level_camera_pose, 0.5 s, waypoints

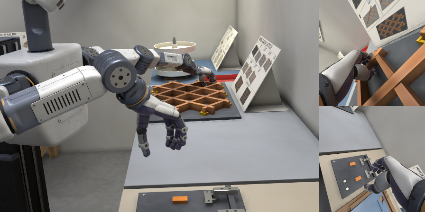R -23 374 896, 0 100 0, 80 0 60, 50, tips 15 14 125, 21 79 126, 4 79 125, -12 80 122, -27 82 109. L 209 573 2128, 15 94 31, -83 29 -47, 26, tips 23 -50 118, 24 -92 126, 2 -91 127, -13 -94 122, -28 -94 107. Base. Camera 598, -2 30 95, 100 6 0
R494594474500600500580500560050t500500500i500500500m500500500r500500500l500500500 L552643782515594531417529453026t500500500i500500500m500500500r500500500l500500500 B500500500

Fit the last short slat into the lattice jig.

R494594474501600501579499561051t500499500r500501500 L552621782515593532417529453032t491506504i498500499m501499499l500499500
